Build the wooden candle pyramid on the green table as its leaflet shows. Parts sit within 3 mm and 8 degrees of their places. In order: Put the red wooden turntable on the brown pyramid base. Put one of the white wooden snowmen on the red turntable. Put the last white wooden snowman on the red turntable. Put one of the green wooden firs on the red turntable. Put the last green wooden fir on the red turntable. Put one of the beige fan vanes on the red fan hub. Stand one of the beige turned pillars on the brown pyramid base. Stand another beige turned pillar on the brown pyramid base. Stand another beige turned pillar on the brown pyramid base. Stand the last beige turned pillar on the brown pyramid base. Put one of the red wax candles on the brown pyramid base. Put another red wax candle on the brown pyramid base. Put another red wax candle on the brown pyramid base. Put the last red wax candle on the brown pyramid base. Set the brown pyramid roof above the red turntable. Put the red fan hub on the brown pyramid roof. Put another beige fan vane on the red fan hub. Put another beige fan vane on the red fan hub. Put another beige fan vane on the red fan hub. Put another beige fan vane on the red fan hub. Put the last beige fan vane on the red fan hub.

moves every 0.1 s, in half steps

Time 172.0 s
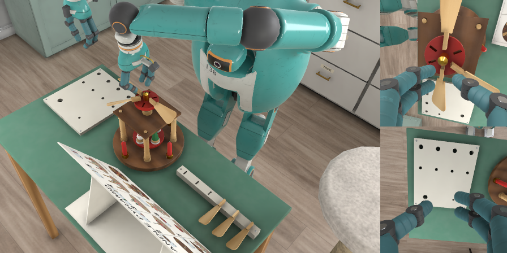C547 R427681506500600499581500441028t500477645i512522646m488522646e439621579 L476679454507599514436516425022t500520645i512481647m488481647e543615429

L551490420495454497500
L560510408495446497500
L562526409497444497500
L562532414497446497500
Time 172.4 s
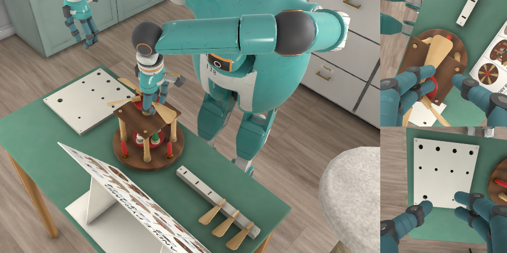C547 R427681506500600500581500441028t500477645i512522646m488522647e439621579 L488682435503599513471514405022t500520645i512481647m488481647e557610418

L565538417497446497500
L569544422497448497500
L570548426497448497500
L569552430497450497500
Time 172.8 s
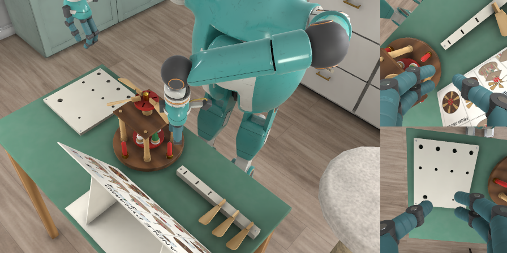C547 R427681506500600499581500441028t500477645i512522646m488522646e439621579 L501690420501599512505512401022t500520645i512481647m488481647e572610409

L571554434496450495500e554502478
L573560440498452494500e551504481
L570564445499454496500
L569568447499456496500
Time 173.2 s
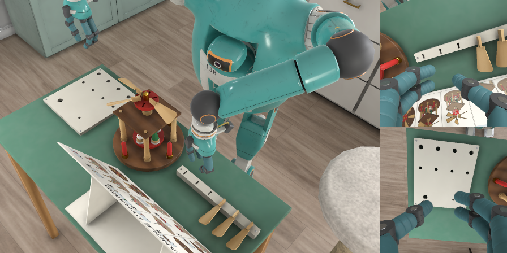C547 R427681506500600499581500441028t500477645i512522646m488522647e439621579 L518705405499599511545510411022t500520645i512481647m488481647e584612404

L568574450499458496500
L563580456499462496500
L556584460499466498500
L543576471499474498500
